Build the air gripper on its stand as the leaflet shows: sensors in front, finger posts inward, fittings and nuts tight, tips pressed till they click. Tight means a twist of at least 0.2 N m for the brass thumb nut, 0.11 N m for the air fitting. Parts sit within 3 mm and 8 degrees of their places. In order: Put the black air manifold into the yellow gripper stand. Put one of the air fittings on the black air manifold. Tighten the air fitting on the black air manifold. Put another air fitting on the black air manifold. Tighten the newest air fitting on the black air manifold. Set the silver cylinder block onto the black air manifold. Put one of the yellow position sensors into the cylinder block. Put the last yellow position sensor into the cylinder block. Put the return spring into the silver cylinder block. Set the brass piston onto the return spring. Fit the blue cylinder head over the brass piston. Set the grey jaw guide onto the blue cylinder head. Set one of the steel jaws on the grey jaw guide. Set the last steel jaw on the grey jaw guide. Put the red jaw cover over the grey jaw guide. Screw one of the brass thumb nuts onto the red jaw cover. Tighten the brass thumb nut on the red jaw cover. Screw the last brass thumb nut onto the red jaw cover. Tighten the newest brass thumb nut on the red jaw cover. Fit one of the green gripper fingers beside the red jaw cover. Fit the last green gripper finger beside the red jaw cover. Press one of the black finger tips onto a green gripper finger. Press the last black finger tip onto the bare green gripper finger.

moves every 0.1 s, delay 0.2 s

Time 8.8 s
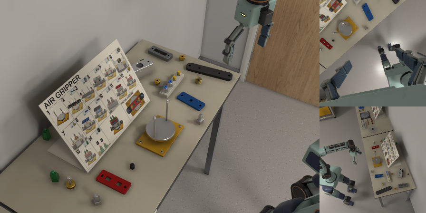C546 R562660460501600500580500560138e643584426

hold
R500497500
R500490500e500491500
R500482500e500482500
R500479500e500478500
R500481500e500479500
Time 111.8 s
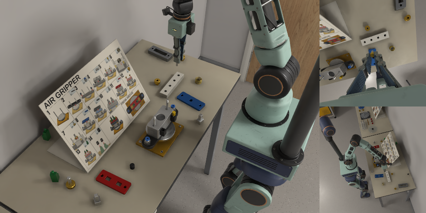C546 R517710520500600500554500584012e551582463

R488494439
R488498439499499500500
R488500439499498500500
R489500439
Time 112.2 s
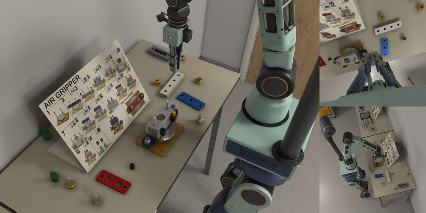C546 R512703491501600500553499585012e563575447

R489505440499499500500
R489514442
R489525448499499500500
R491535456
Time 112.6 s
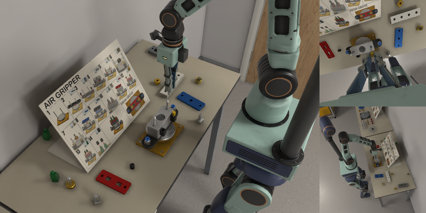C546 R508704469501600501551499586012e566574443

R494537468
R497532483e471509493
R499521495
hold
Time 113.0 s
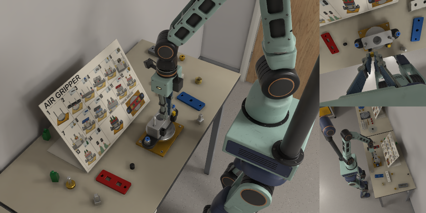C546 R504717449502600501550498586012e555577440

R500501500
R500500500
hold
R500501500
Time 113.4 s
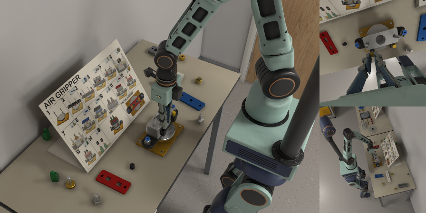C546 R504723448501600500550499586012e550579439

R500503500
R499504500
R499505500
R500505500
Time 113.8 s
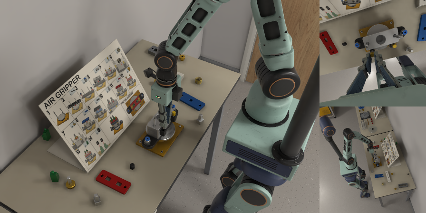C546 R504723448501600500550499586012e549579439

R501505500
R500505500
R500505500
R500505500
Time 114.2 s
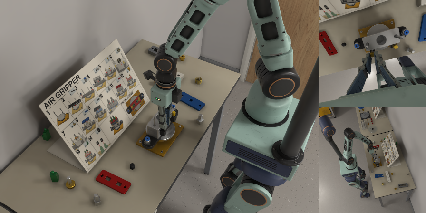C546 R504725448501600500550499586012e547580439

R500505500
R500505500
R500504500
R500504500
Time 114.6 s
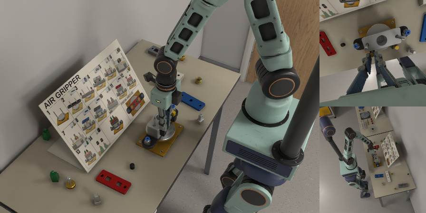C546 R504728448501600500550499586012e545581439

R500505500
R500504500
hold
hold
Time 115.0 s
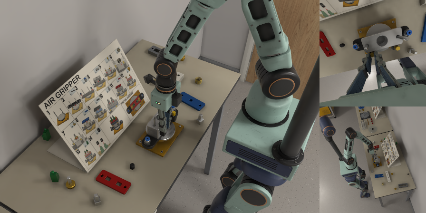C546 R504730448501600500550499586012e543582439

R500501500500499500512
hold
R500501500500500500500
hold
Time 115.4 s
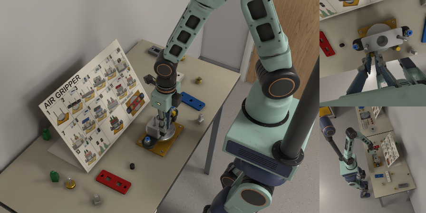C546 R504730448501600500550499587016e543582439

R500494500
R500483500
R503472507
R508462518
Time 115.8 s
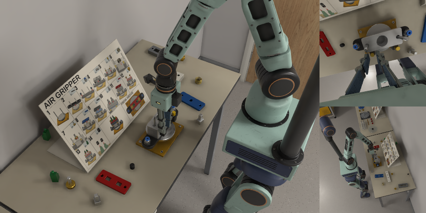C546 R504727448501600500550499587024e546581439

R514462532500499500519
R519470545500498500500
R523485552500498499500
R524500556500498499500
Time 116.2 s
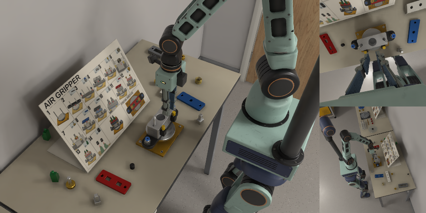C546 R508713458500600500549500587025e560576441

R524510557500498499500
R524516556501498499500
R524520555501498500500
R524524554501498500500
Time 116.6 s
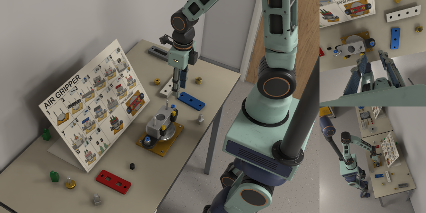C546 R518713482500600498546501589043e563575447

R524526555
R523527553501498499500
R522529552
R522530551502498500500
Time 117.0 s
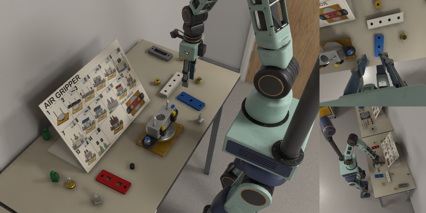C546 R528724505500600498544502590043e554580460

R522531550
R522531550501498500500
R518528543
R513522531
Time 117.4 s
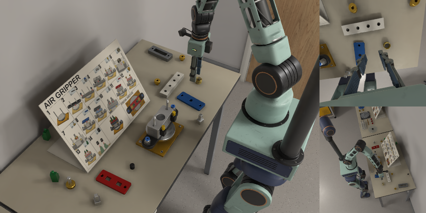C546 R538737527501600499541501591043e549590481

R508513518
hold
R500500501501499501500
hold
